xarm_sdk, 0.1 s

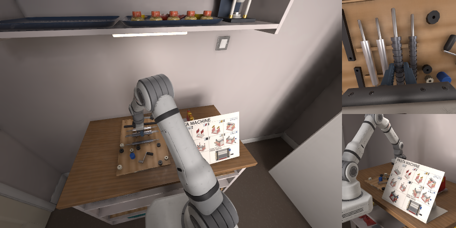R 590 233 927, 0 0 -100, -100 -3 0, 21. Base. Camera 6 135 1607, 73 -14 -67, -18 -98 0
arm.set_servo_cartesian([590.0, 232.6, 927.3, 179.9, 0.0, -88.5])
arm.set_gripper_position(164)
base.move(0.0, 0.0, 0.0)

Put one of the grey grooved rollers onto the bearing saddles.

arm.set_servo_cartesian([592.5, 211.9, 979.0, 179.8, 0.0, -88.5])
arm.set_gripper_position(0)
base.move(0.1, 0.0, 0.0)
